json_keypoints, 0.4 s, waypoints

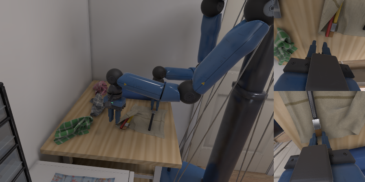R 333 -101 21, 1 2 -100, 98 -22 0, 19. L 553 99 63, 0 0 -100, -93 38 1, 24. Base. Camera 480 828 583, -3 -90 -44, -100 0 6
{"right": {"points": [332.2, -103.3, 140.5, 314.2, -96.5, 20.5, 352.1, -105.0, 20.6]}, "left": {"points": [553.8, 98.5, 183.4, 532.9, 107.2, 63.5, 573.5, 90.6, 63.2]}, "base": [0.0, 0.0, 0.000]}

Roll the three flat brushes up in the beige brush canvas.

{"right": {"points": [332.4, -102.3, 134.5, 316.6, -97.1, 14.5, 349.6, -104.4, 14.6]}, "left": {"points": [553.8, 98.6, 183.4, 532.9, 107.3, 63.5, 573.5, 90.6, 63.2]}, "base": [-0.1, 0.0, 0.000]}
